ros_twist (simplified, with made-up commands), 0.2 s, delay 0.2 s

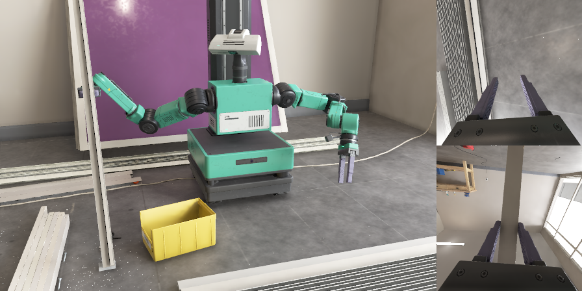R 222 -617 526, 99 5 11, -5 100 1, 38. L 456 295 178, 40 -26 -88, -91 0 -41, 50. Camera 1699 -517 791, -92 23 -31, 25 97 -2

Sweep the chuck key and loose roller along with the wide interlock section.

right_twist: {linear: {x: 0.031, y: 0.028, z: 0.022}, angular: {x: -0.01, y: 0.11, z: -0.12}}
right_gripper: {position: 0.029}
left_twist: {linear: {x: 0.000, y: 0.000, z: 0.000}, angular: {x: 0.00, y: 0.00, z: 0.00}}
left_gripper: {position: 0.050}
